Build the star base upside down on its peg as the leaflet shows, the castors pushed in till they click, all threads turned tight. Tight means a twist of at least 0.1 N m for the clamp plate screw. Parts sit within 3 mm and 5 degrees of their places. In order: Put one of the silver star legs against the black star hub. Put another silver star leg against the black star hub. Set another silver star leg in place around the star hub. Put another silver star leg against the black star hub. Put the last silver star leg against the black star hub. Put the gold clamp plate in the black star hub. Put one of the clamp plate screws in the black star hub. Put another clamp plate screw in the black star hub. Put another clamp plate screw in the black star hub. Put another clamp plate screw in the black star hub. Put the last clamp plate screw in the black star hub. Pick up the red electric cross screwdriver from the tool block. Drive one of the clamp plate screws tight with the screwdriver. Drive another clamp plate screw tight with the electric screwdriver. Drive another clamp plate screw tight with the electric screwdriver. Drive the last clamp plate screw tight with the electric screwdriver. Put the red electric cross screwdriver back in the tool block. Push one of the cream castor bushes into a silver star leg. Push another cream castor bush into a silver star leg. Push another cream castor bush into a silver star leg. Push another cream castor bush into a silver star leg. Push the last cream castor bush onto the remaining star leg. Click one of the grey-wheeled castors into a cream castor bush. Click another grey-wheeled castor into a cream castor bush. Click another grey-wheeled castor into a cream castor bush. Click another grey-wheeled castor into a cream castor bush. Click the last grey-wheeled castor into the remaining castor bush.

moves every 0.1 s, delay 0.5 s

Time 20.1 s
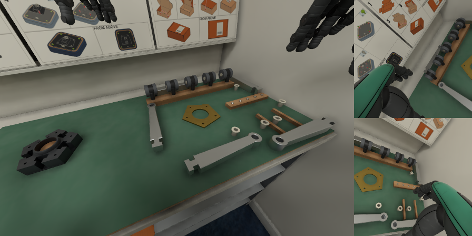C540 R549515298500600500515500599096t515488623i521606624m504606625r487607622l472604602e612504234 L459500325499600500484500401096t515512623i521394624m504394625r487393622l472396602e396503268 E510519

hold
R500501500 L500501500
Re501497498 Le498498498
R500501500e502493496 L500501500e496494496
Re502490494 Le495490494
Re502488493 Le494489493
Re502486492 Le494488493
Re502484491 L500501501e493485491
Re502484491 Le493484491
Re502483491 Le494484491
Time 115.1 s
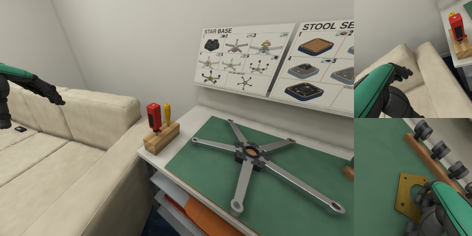C533 R668609252500600501532499595025t516519606i517574607m506544574r490540566l478539560e602562170 L409540317500600500480500402096t515512623i521394624m504394625r487393622l472396602e372536229 E500520

hold
Ri499502502
Rt500502500i500498501
Rt500504500i500495501
R500503500
Rt501504499i501495500
Rt501503500i501495500
Rt500498500i501495500
Ri500495500
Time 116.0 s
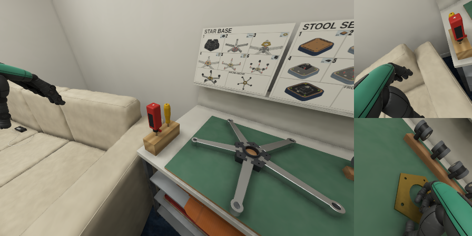C533 R668609252500600501532499595024t517520607i516574607m506544574r490540566l478539560e602562169 L409540317500600500480500402096t515512623i521394624m504394625r487393622l472396602e372536229 E500520

Ri500495501
hold
Ri501496501
Ri501495500
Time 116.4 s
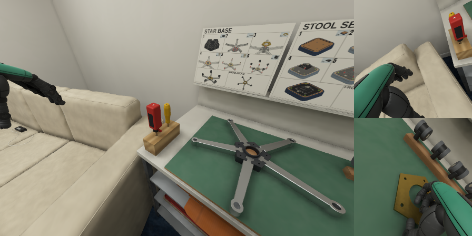C533 R668609252500600501532499595018t517524607i517570607m506544574r490540566l478539560e602562169 L409540317500600500480500402096t515512623i521394624m504394625r487393622l472396602e372536229 E500520

R499503498
Ri500495500
Rt500505499i500496499
Rt501515496i502488494m500500497r500500497l501501498
Rt502523491i504481488
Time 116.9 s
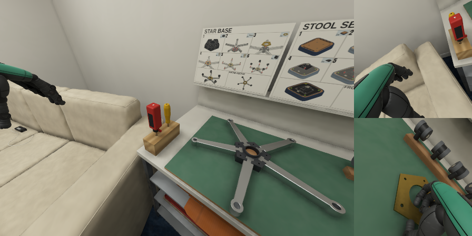C533 R668609252500600501532499595019t517521607i517566608m506544574r490540566l478539560e603562169 L409540317500600500480500402096t515512623i521394624m504394625r487393622l472396602e372536229 E500520

Rt503524490i505478486m500500497r500500497l501501497
Rt503525489i505476485m500500497r500500497l501500497
Ri505475485m500500497r500500497
R499502499t502524488m500500497r500500497l500500498
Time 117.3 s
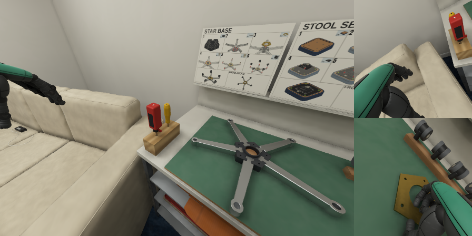C533 R668609252500600501532499595015t517523606i518564607m506544574r490540566l478539560e603562169 L409540317500600500480500402096t515512623i521394624m504394625r487393622l472396602e372536229 E500520

R499501500m500500497r500500497l500500498
R499499500499499501500
R499497501497499501500i505475483m500500497r500501497l500501498
R499495501496499501500
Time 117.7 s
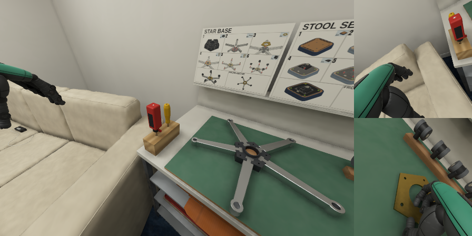C533 R668609252500600500533500594013t518526607i518564608m506544570r490540562l479540556e602562170 L409540317500600500480500402096t515512623i521394624m504394625r487393622l472396602e372536229 E500520

R499493501495500501500t501524486i505476483m500500497l500501498
R499495501497500501500
Rm500501498r499501499
Rl500501499
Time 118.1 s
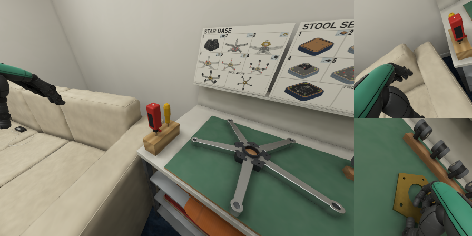C533 R668609251499600499533501594013t518526608i518564609m506544567r490540559l479540554e603561170 L409540317500600500480500402096t515512623i521394624m504394625r487393622l472396602e372536229 E500520

hold
R500499500r500501499
R500502499503500499500
R500506499506500498500
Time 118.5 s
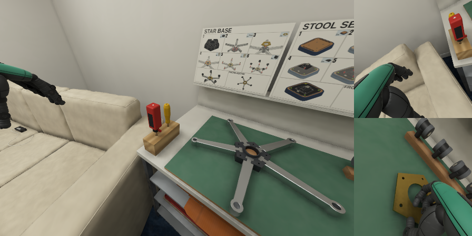C533 R668607252498600494533506594012t517526608i518564609m506544564r490541557l479541552e605559171 L409540317500600500480500402096t515512623i521394624m504394625r487393622l472396602e372536229 E500520

R500505499505500498500
hold
hold
hold
Rt501513494i502486493
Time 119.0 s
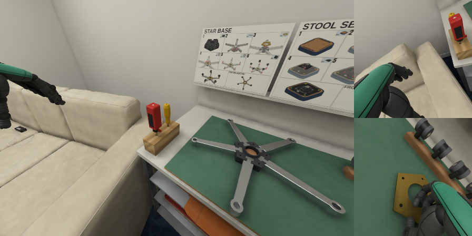C533 R668608252499600497533503594013t517527608i518564609m506545563r490542556l478542551e604559170 L409540317500600500480500402096t515512623i521394624m504394625r487393622l472396602e372536229 E500520

Rt500501500i500499500
Rt500499500i500501500
Rt500498500i500502500
Rt500497500i500503500
R500501500t500496500i500504500
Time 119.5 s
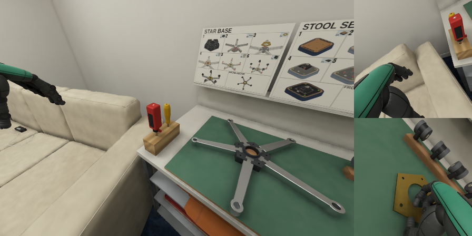C533 R668609252500600500533500595013t517527608i518564609m506545563r490542556l478542551e603561169 L409540317500600500480500402096t515512623i521394624m504394625r487393622l472396602e372536229 E500520

Rt499491499i499511499m500499504r500500503l501498502
Rt498490499i498513499m500499506r500499504l501497503
Rt498493499i498512498r500498507l500498505
Rt500498499m500500506
R500499500t501502500i500501500m500500506r500499506l500500505
R500496500t501504500i500496500
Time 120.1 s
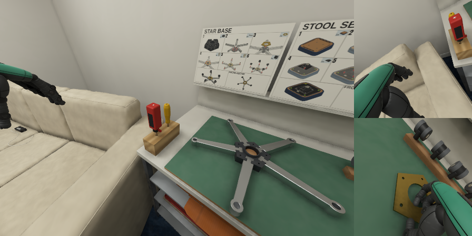C533 R668609252500600500533500594018t517523608i518567608m506545563r490542556l478542551e602561169 L409540317500600500480500402096t515512623i521394624m504394625r487393622l472396602e372536229 E500520

R500492500t501511498i502487498m500499500r500501500l501500501
R500490500t502518495i503481494m500500497r500500497l501501497
R500490500t500500499i500500501m500500501r500500501l500500501
R500491500t500493501r500500502l500500502
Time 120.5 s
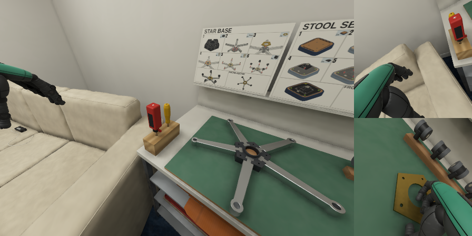C533 R668609252500600500533500594031t515516607i516580607m506544570r490540563l478539556e602561169 L409540317500600500480500402096t515512623i521394624m504394625r487393622l472396602e372536229 E500520

R500493500i498510504m500500502r500500502l500500502
Rm500500501r500500501l500500501
hold
hold
